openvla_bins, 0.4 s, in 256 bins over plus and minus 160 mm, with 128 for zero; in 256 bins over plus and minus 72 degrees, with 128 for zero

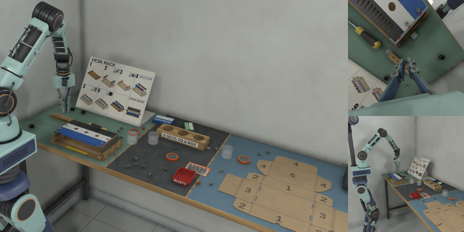R -550 -42 1862, -9 89 45, -83 19 -53, 9. Base. Camera 962, 9 -89 -45

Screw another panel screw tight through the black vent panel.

136 134 118 133 79 104 9 128 128 128
